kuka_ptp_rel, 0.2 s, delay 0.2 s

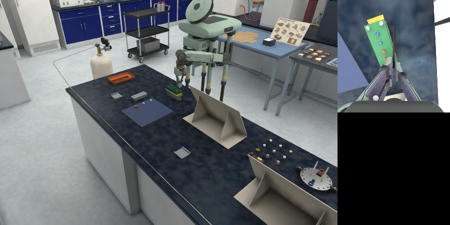R joints -98 104 69 123 67 99 -102, 533 202 121, 0 0 -100, -95 30 0, 4. Torso joints 609. Base. Camera 1719 1460 1027, -54 -63 -56, -76 65 0

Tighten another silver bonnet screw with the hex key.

PTP_REL {A1 -0.48, A2 -0.08, A3 -0.35, A4 0.24, A5 0.14, A6 0.25, A7 25.88}
GRIP(0.4)
SET_torso({t1 -1.0})
